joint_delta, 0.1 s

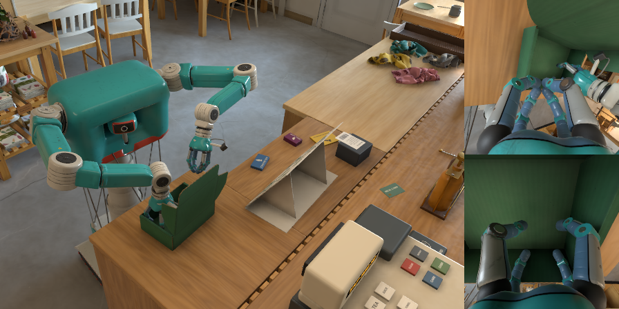R joints 93 37 -90 91 -84 74 16, 473 -95 839, -1 -1 -100, -58 -82 1, 61, tips 0 -37 123, 38 0 123, 0 37 123, -38 0 123. L joints 90 60 -75 120 -95 57 66, 450 84 960, 28 -44 -85, 89 -20 40, 7, tips 0 10 122, 10 0 122, 0 -10 122, -10 0 122. Torso joints 373. Base. Camera 1348 -644 1973, -55 55 -63, 68 73 5

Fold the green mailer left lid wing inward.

R474486485488475473502501t500500500i500500500m500500500r500500500 L442593532510508399451505t500502501i502500502m500497501r498500501 T501 B500500500
